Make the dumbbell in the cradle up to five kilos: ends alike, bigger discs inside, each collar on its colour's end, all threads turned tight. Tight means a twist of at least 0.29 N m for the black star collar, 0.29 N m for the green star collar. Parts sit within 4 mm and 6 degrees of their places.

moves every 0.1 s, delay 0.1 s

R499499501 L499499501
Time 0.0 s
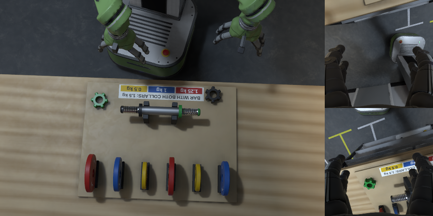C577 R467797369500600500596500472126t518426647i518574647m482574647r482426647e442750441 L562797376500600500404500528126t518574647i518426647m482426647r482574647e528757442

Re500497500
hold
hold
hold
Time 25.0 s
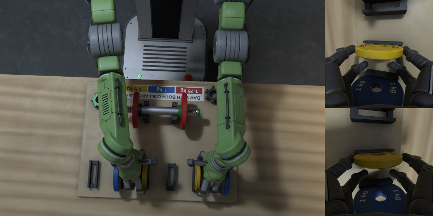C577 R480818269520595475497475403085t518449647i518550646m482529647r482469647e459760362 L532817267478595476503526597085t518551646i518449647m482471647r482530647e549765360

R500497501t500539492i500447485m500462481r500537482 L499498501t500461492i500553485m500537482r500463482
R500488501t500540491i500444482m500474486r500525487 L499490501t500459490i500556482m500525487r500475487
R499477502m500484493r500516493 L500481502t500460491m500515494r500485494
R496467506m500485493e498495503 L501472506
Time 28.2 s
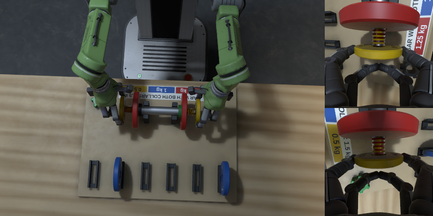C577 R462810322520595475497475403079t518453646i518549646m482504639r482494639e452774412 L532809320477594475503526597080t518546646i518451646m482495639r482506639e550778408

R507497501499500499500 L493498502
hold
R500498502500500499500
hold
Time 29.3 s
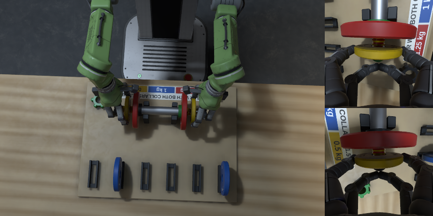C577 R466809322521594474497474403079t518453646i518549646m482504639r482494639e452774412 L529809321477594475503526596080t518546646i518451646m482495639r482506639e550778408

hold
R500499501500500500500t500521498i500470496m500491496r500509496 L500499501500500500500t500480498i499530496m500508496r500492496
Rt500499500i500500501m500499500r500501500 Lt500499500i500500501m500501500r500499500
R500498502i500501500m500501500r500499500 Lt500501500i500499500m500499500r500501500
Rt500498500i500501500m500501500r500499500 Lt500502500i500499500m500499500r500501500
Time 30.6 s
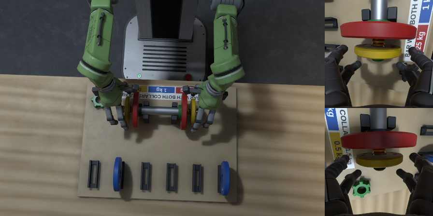C577 R466809323521594474497474403119t518434646i518569647m482551647r482449647e452774412 L529809321477594475503526597120t518566646i518431647m482449647r482551647e550778408

Rt500503500i500497500r500495499 Lt501497500i500503500
Rt500505500i500496500m500503500 Lt500495500i500504500r500502500
R499495502t500505500i500496500 L501494503t500495500i500504500
R497487504t500504500i500495500r500499500 L503486505t500496500i500504500e500499498
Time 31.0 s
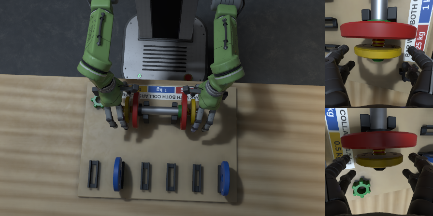C577 R465809323521594474497475403112t518437646i518565647m482560647r482441646e452774412 L529809321477594475503526597113t518563647i518434647m482440647r482560647e550778408

R493478507t500507500i500496500m500493500r500506500 L504476507t500493500i500504500m500505500r500496500
R488471509t500511500i500492500m500488500r500512500 L503467509499499500500t500489500i500509500m500510500r500490500
R480472508499499499500t500510500i500488500m500488500r500513500e497493498 L495463509495498500500t500490500i500512500m500511500r500489500
R468481505498496497500t500508500i500488500m500488500r500513500e494499496 L482463508489496499500t500493500i500512500m500511500r500489500
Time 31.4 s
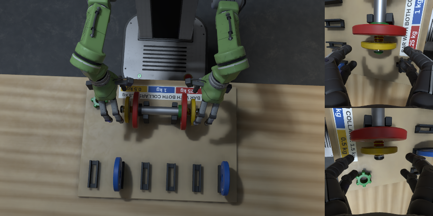C577 R461799325521594474497474404096t518446646i518559647m482552647r482448646e452771413 L530797323477594473502528596097t518554647i518441647m482446647r482554647e550775408

R458488503498495496500t500505500i500488500m500488500r500513500e491498494 L469470507489494499500t500496500i500512500m500511500r500489500
R452490501497495497500t500504500i500488500m500488500r500512500e489496492 L458480506494493499500t500496500i500512500m500511500r500489500
R451492501497495497500t500505500i500488500m500495500r500505500e487495489 L453490505500493499500t500495500i500512500m500511500r500489500
R451493501497494496500t500507500i500489500m500495500r500504500 L450496505503493500500t500493500i500511500m500505500r500495500
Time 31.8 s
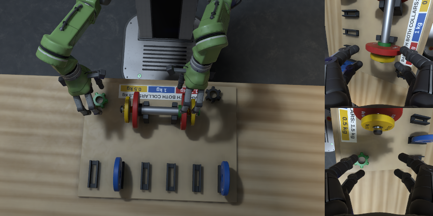C577 R443794326528592472502470405075t518453646i518544647m482539647r482462646e448770410 L515786326482590460494539592076t518548647i518456647m482459647r482541647e548775411

R450493501497494496500t500509500i500495500m500497500 L449499506504493500500t500492500i500505500m500505500r500495500
R451493502497495497500t500501500i500499500m500499500r500501500 L449499507504493500500t500492500i500504500
R453492502497495497500t500508499i500487498m500486498r500514498 L449499507504493500500t500495500
R456492502498495497500t500502500i500498500m500499500r500501500 L450499507504494500500t500495500i500502500
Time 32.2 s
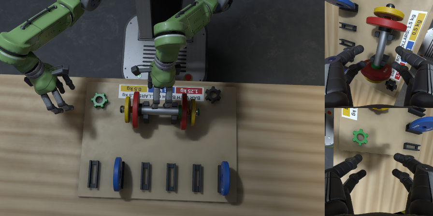C577 R421791327536588470508465407061t518460646i518537647m482536647r482464646e440765405 L493786328488593464484534593059t518538647i518463647m482464647r482536647e540769405

R463493501498497498500t500505500 L450499506504494500500t500495500i500508499m500508499r500492499e470489482
R474495501498498499500 L450500506504493500500t500498500i500501500m500500499r500500499
R486497501499498499500 L451504506504493500500m500499500r500501500
R495498501m500501500 L453511506504492500500
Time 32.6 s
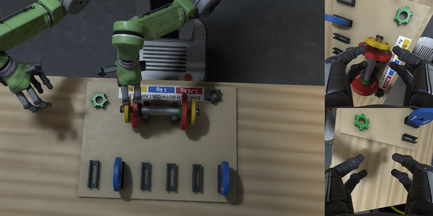C577 R406788327542586470512462408053t518465646i518534647m482535647r482466646e430760400 L470786331493595469474528592051t518534647i518467646m482468646r482532646e527763398

L457519505507492500500
L464525504512493500500
R502499501 L471531503515493500500
L477537501515494500500
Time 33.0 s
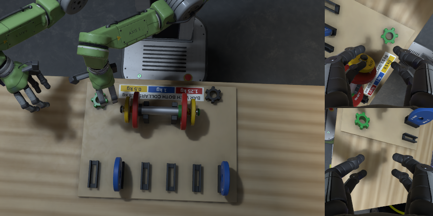C577 R406788327542586470512462408053t518465646i518535647m482535647r482465646e429759399 L452796334498598482464516592053t518535647i518465647m482465647r482535647e513756391

L484534500512495500500
L490526501509496500500
L496515501505498501500
L500506501502499501500
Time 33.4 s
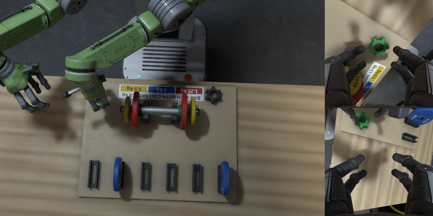C577 R406788327542586470512462408053t518465646i518535647m482535647r482465646e429759399 L444809334501600499457501590053t518535647i518465647m482465647r482535647e505752383

hold
hold
R501499501
hold
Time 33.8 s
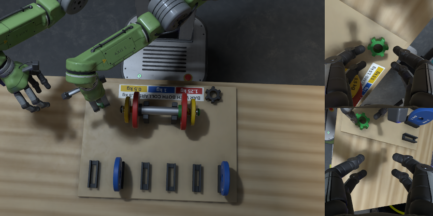C577 R406788327542586470512462408053t518465646i518535647m482535647r482465646e429759399 L444810334500600500457500590053t518535647i518465647m482465647r482535647e504753383

L501499500
R502499501 L502499500
hold
hold
hold
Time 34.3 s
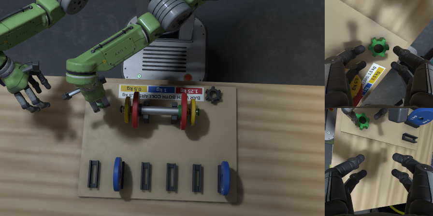C577 R406788327542586470512462408053t518465646i518535647m482535647r482465646e429759400 L445810334500600500457500590053t518535647i518465647m482465647r482535647e505753383

L501508501e499507499
Re499500499 L500518501t500497500i500503500m500503500r500497500e499512499
L501524501t500495500i500505500m500505500r500495500
L501524501t500495500i500505500m500505500r500495500
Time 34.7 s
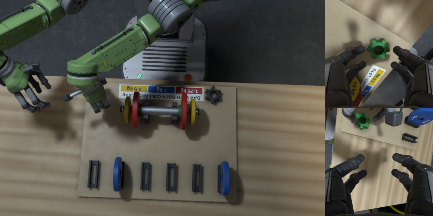C577 R406788327542586470512462408053t518465646i518535647m482535647r482465646e429759399 L444815334500600500457500590051t518534647i518466647m482466647r482534647e504757383

L502521501t500496499i500506499m500506499r500494499
L501514501t500488497i500518495m500518495r500482495
L501507501t500499500i500501500m500501500r500499500
hold
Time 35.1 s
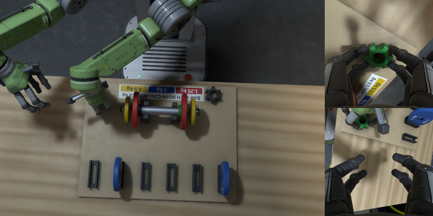C577 R406788327542586470512462408053t518465646i518535647m482535647r482465646e429759400 L445823334501600500457500590037t518527646i518474646m482474646r482526646e505759383

Lt500505502i500493502m500495502r500506502
Lt500499501i500501501m500499501r500499501
Lt500495500i500505500r500495500
Lt500494500i500505500m500501500
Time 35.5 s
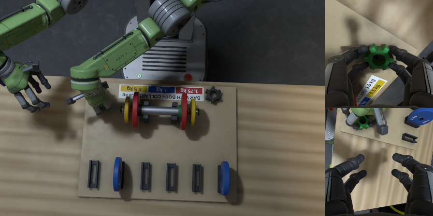C577 R406788327542586470512462408053t518465646i518535647m482535647r482465646e429759400 L444824334500600500457500590040t518528647i518472647m482471647r482528647e505759383

Lt500494500i500506500r500494500
Lt500499500i500501500r500494500
Lt500498499i500502499m500502499r500498499
Lt500487495i500519493m500520494r500483493
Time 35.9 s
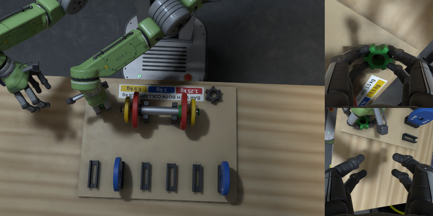C577 R406788327542586470512462408053t518465646i518535647m482535647r482465646e429759400 L444824334500600500457500590033t518524647i518475647m482472647r482523647e505759383

Lt500475489i500534484m500535485r500469485
L501497501t500476490i500533485m500534486
L501488501m500532487
L503478501499500501500i500531486
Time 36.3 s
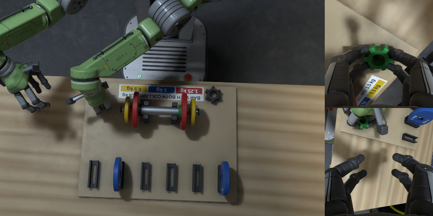C577 R406788327542586470512462408053t518465646i518535647m482535647r482465646e429759400 L444824334500600500457500590028t518522646i518478646m482475646r482521646e505759383

L507466501497500503500m500531487
L511461501495500505500t501477490i500533485m500533486r500468485
L509472501t501474488i500537482m500537483r500464482
L504490501499500501500t501471486i500540478m500540479r500461478
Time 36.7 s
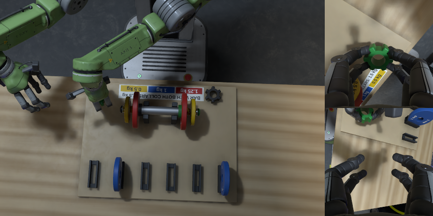C577 R406788327542586470512462408053t518465646i518535647m482535647r482465646e429759400 L447811334496600496457502590028t518522646i518478646m482475646r482521646e509757385

R504499501 L503492500499500501500t500470485i500542477m500542478r500459477
R512499501499501501500 L510475500495500504500
R524497503497502502500 L519458500491500508500
R539495507496502503500 L528453501489500509500
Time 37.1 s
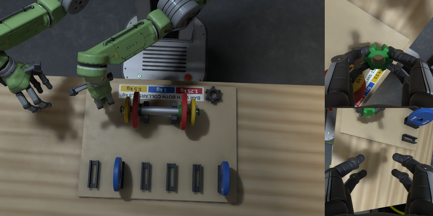C577 R408788327541586470512462408053t518465646i518535647m482535647r482465646e431760401 L449804333492599492457504590027t517521646i518478646m482475646r482521646e512757388

R549495508495502504500 L534456501490500510500
R552496507495502504500 L541466499493501510500
R552497506495503503500 L546476496496501510500
R552498505496503503500 L550487495498501509500
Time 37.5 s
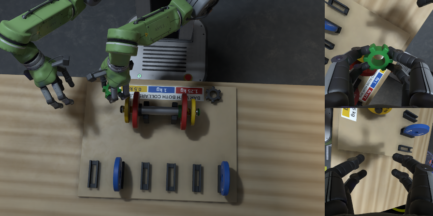C577 R427786329535586462511456411053t518465646i518535647m482535647r482465646e443766411 L463786333477595478456510589027t517521646i518478646m482475646r482521646e527759396

R553498505498502503500 L552495495499501508500
R553498506501502503500 L554498496499501508500
R499500501500500500500 L499499501500500500500
hold
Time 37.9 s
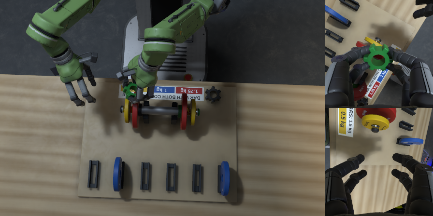C577 R441785330529585457510453412053t518465646i518535647m482535647r482465646e449770418 L477782331468592476456508589027t517521646i518478646m482475646r482521646e537761401

hold
hold
R503500502
R501499501
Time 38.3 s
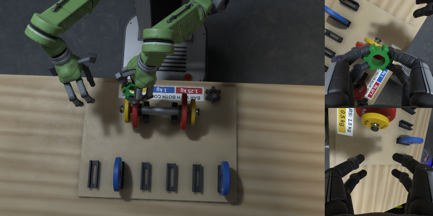C577 R441785329529585457510453412053t518465646i518535647m482535647r482465646e449770418 L476782331468592476456508589027t517521646i518478646m482475646r482521646e537761401

R501499501500500500500
hold
hold
hold
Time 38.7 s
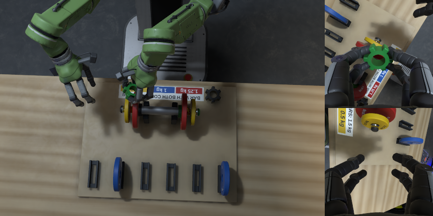C577 R441785329529585457509453412053t518465646i518535647m482535647r482465646e449770418 L476783331468592476456508589027t517521646i518478646m482475646r482521646e537761401

hold
R499501502501499499500 L495498502500500499500
R487502501 L483499503500500497500
R475501500501499498500 L475500503500500496500
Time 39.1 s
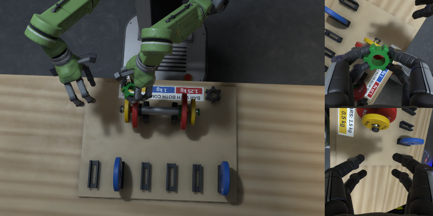C577 R440786330530586458510453412053t518465646i518535647m482535647r482465646e449770418 L475783331469592476456508589027t517521646i518478646m482475646r482521646e536761400

R483500500 L484500502t502470486i499542477m499542478r499460477
Li499542477m499542478r499460477
R502499501 L503498502500500501500i499542477m499542478r499460477
R510498496501500501500e500499499 L511498499500500502500i499542477m499542478r499460477e503506499
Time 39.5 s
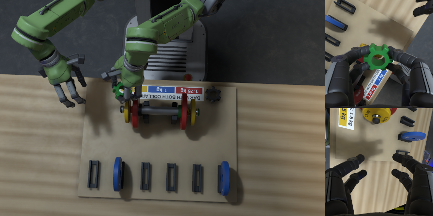C577 R434786329532585459510454412053t518465646i518535647m482535647r482465646e447768415 L469783331472593477456509589027t518521646i518478646m482475646r482521646e532760398

R518497489501501502500 L519498495500500503500i499542477m499542478r499460477
R527495481501501502500 L530499490501500505500i499542477m499542478r499460477
R535494474501502502500 L540498486502500507500i499542477m499542478r499460477
R541494472501502503500 L546498486502500508500i499542477m499542478r499460477
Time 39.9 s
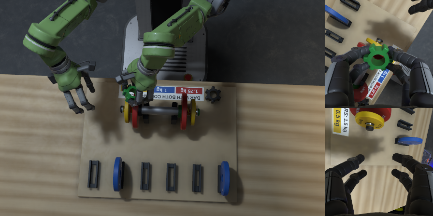C577 R443785323530587460510456411053t518465646i518535647m482535647r482465646e447767412 L479783328466591478456506589027t518521646i518478646m482475646r482521646e536762399

R546493474501502503500 L550499487501500508500i499542477m499542478r499460477
R549494480501503503500 L551499489501500508500i499542477m499542478r499460477
R551495485502503503500 L552499491501500508500i499542477m499542478r499460477
R552496492504502503500 L551499493501500507500i499542477m499542478r499460477
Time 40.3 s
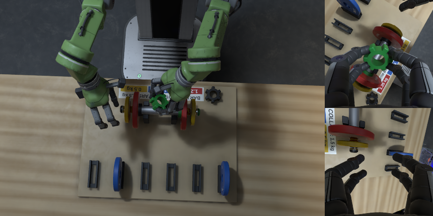C577 R465783311523590462508460409053t518465646i518535647m482535647r482465646e452764402 L503782321453586480456497590027t518521646i518478646m482475646r482521646e547763401

R553497498505503503500 L551500494502499507500i499542477m499542478r499460477
R554498502505503503500 L551501495502499508500i499542477m499542478r499460477
R554499504505503503500 L551501496502500508500i499542477m499542478r499460477
R553499506505503503500 L551503498502500508500i499542477m499542478r499460477
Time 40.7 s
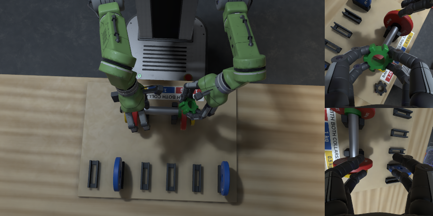C577 R486782310517593468506467406053t518465646i518535647m482535647r482465646e458760397 L522782319444581482456490589027t518521646i518478646m482475646r482521646e551763401

R552499506505502503500 L551506500501500508500i499542477m499542478r499460477
R552499506505502503500 L550509501501500508500i499542477m499542478r499460477
R552500507506503503500 L549511502502500508500i499542477m499542478r499460477
R551504510506503502500 L549513504502500507500i499542477m499542478r499460477
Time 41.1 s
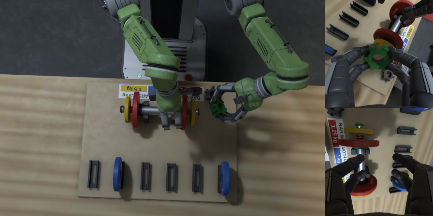C577 R509782312511596476504475403053t518465646i518535647m482535647r482465646e468754391 L545785318434573484458482589027t518521646i518478646m482475646r482521646e558761398

R549510514506503502500 L548515505502500507500i499542477m499542478r499460477
R543517520506503503500 L545515506502500507500i499542477m498542478r499460477
R536524526507502503500 L541513505501500507500t501471486i499542477m498542478r499460477
R527530530507502502500 L531510505501500505500i499542477m498542478r499460477
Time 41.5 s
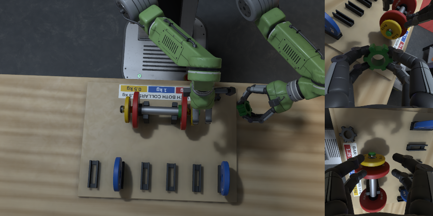C577 R530789319505599485500485401053t518465646i518535647m482535647r482465646e480748387 L566792320425565486461474588027t518521646i518478646m482475646r482521646e568758393

R521533532507502501500 L520507504501499503500i499542477m498542478r498460477
R517534532507502501500 L510503503i498542477m498542478r498460477
R514533530507501502500 Li498542477m498542478r498460477
R511525524505501501500 Li498542477m498542478r498460477
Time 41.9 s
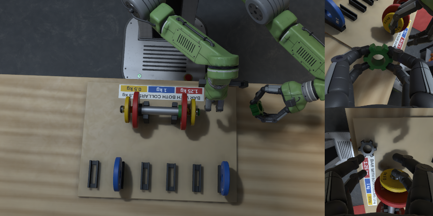C577 R541805335501600497497497400053t518465646i518535647m482535647r482465646e486752390 L574795321422561486462472588027t518521646i518478646m482475646r482521646e574756390

R508517517503501501500 Li498542477m498542478r498460477
R504509509502501500500 Li498542477m498542478r498460477
Li498542477m498542478r498460477
Li498542477m498542478r498460477
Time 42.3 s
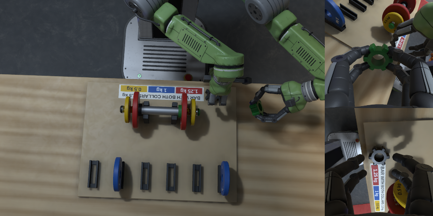C577 R543810339500600501496501400053t518465646i518535647m482535647r482465646e487753391 L574795321423562486461472588027t518521646i518478646m482475646r482521646e574756390

Li498542477m498542478r498460477
Li498542476m498542478r498460477
Li498542476m498542478r498460477
L498499501i498542477m498542478r498460477
R498499502 L497498502i498542477m498542478r498460477
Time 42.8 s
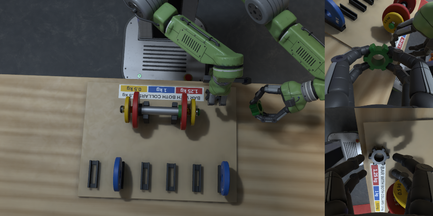C577 R543810339500600501496501400053t518465646i518535647m482535647r482465646e487753391 L574795321423562486461472588027t518521646i518478646m482475646r482521646e574756390

R497499502 Li498542476m498542478r498460477
Re502514498 Li498542476m498542478r498460477e502507498
Li498542476m498542478r498460477
Li498542476m498542478r498460477
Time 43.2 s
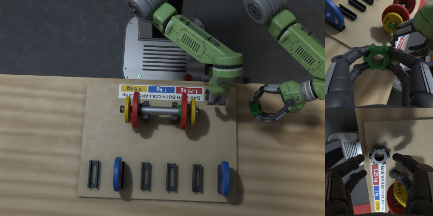C577 R543810339500600501496501400053t518465646i518535647m482535647r482465646e487756391 L573795321423562486461472588027t518521646i518478646m482475646r482521646e574757391

R500502501 Li498542476m498542478r498460477
R499511501 L499499501i498542476m498542478r498460477
R499519501500499500500t500504500i500495500m500495500r500504500 Li498542476m498542478r498460477
R499524501t500505500r500505500 Li498542476m498542478r498460477
